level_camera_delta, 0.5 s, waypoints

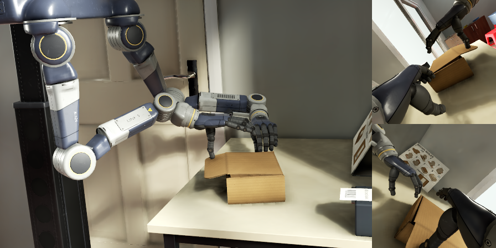R 112 386 1435, 47 88 -1, 88 -47 -2, 96, tips 14 -23 117, 21 117 117, 4 117 119, -13 118 115, -28 113 96. L 204 442 1532, -5 84 -54, -5 54 84, 72, tips 15 -3 125, 21 -92 125, 4 -88 125, -12 -91 121, -27 -91 108. Base. Camera 498, -2 21 98, 100 7 0

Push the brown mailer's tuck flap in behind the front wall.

R485507501t502500500i500500500m500500500r500500500l499502499 L553511468515504507501i500501500m500497500r500500500l499499500 B500500500
